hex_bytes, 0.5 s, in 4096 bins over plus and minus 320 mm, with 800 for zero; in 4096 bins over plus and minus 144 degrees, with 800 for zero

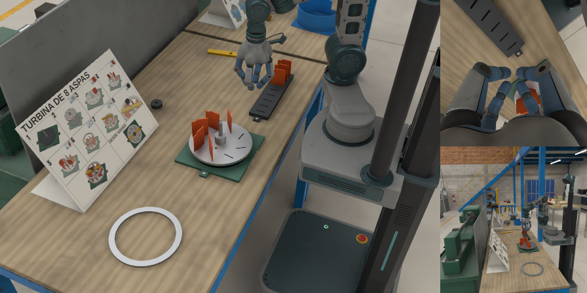R 101 919 1292, -1 100 0, -36 -1 -93, 20, tips 0 -20 157, 20 0 158, 0 20 157, -20 0 157. Base. Camera 1070, 0 68 73, 100 1 0

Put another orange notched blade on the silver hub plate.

8774BE8308037FEA24DFB800800800800800800800800800800800800800800800
